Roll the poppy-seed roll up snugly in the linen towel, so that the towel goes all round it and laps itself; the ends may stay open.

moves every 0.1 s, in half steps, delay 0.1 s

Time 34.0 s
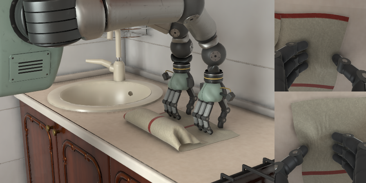C515 R559627594500600500416500446045t500468645i523529647m500530646r477530646e529524532 L537628630499600500584501554044t500531645i523470646m500470646r477470646e469523627

Rt500505500i500495500r500496500 Lt500495500i500504500m500505500
R499508497500500500500t500505500i500495500m500495500r500496500 Lt500495500i500504500r500505500
Rt500505500i500495500r500496500 Lt500495500i500504500m500504500r500505500
Rt500505500i500495500m500496500r500496500 Lt500495500i500504500m500504500
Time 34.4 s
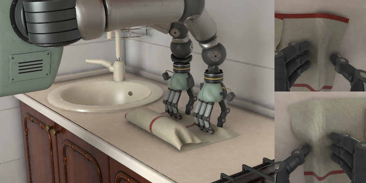C515 R559627594500600500416500446036t500472645i523525647m500526646r477526646e529524532 L537628630500600500584500554035t500527645i523473646m500474646r477474646e469523627

R497508498t500505500i500495500m500496500r500496500 Lt500495500i500504500m500504500r500505500
Rt500505500i500495500m500496500 Lt500495500i500504500m500504500
Rt500505500i500495500m500496500r500496500 Lt500495500m500504500r500504500
Rt500505500i500495500m500496500 Lt500495500i500504500m500504500r500504500
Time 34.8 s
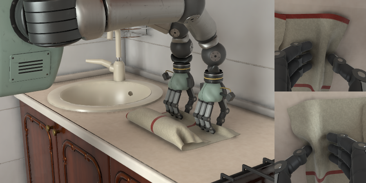C515 R559627594500600500416500446028t500476645i523520647m500522646r477523646e530524532 L537628630500600500584500554027t500522645i523477646m500478646r477478646e468523627

Rt500504500i500495500m500496500r500497501 Lt500495500m500504500r500504500
Rt500504500i500495500m500496500r500497501 Lt500496500i500503500r500504500
Rt500504500i500495500m500496500r500497500 Lt500496500i500503500m500504500r500504500
Rt500504500i500495500m500496500r500496500 L496506500500500500500t500496501i500503501r500504501
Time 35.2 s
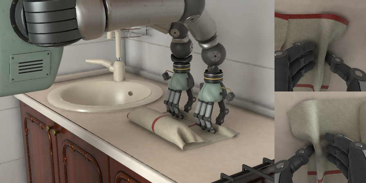C515 R559627594500600500416500446020t500480645i523515647m500518646r477519646e530524532 L537628630500600500584500554018t500517645i523481646m500481646r477482646e468523628

Rt500504500i500495500m500496500r500496500 Lt500496501i500503501m500504501r500504501
Ri500495500m500496500 L497506501t500496500i500503500r500504500
Rt500503500i500495500m500496500r500497500 Lt500495500i500504500m500504500r500505500
Rt500503501i500495500m500496501r500497501 Lt500495500i500505500m500505500r500506500
